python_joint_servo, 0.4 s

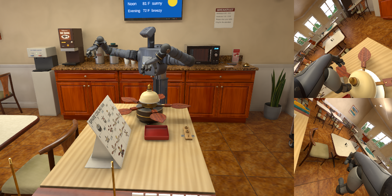R joints 113 77 -83 111 79 -77 35, 519 -370 1174, 17 0 -99, 99 1 17, 29, tips 16 16 107, 16 77 108, 6 44 74, -10 40 66, -22 39 59. L joints 95 69 -72 80 115 -81 -40, 546 386 1122, 5 -6 -100, -58 81 -8, 64, tips 15 -7 125, 24 -86 126, 6 -87 126, -10 -40 66, -21 -39 59. Torso joints 671. Base. Camera 1705 1344 1437, -72 -61 -32, -64 76 -1
right.servo_j([1.970, 1.348, -1.440, 1.945, 1.384, -1.345, 0.608])
right.gripper.move(0.029)
right.move_thumb(0.016, 0.016, 0.107)
right.move_index(0.016, 0.077, 0.108)
right.move_middle(0.006, 0.044, 0.074)
right.move_ring(-0.010, 0.040, 0.066)
right.move_little(-0.022, 0.039, 0.059)
left.servo_j([1.657, 1.209, -1.253, 1.404, 2.009, -1.411, -0.694])
left.gripper.move(0.064)
left.move_thumb(0.015, -0.007, 0.125)
left.move_index(0.024, -0.086, 0.126)
left.move_middle(0.006, -0.087, 0.126)
left.move_ring(-0.010, -0.040, 0.066)
left.move_little(-0.021, -0.039, 0.059)
torso.move(0.671)
base.move(0.000, 0.000, 0.000)

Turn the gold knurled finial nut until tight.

right.servo_j([1.972, 1.346, -1.439, 1.943, 1.384, -1.346, 0.607])
right.gripper.move(0.030)
right.move_thumb(0.015, 0.016, 0.107)
right.move_middle(0.006, 0.044, 0.073)
right.move_little(-0.022, 0.040, 0.059)
left.servo_j([1.716, 1.336, -1.247, 1.709, 1.730, -1.255, -0.076])
left.move_thumb(0.015, -0.008, 0.125)
left.move_ring(-0.010, -0.040, 0.065)
left.move_little(-0.021, -0.039, 0.060)
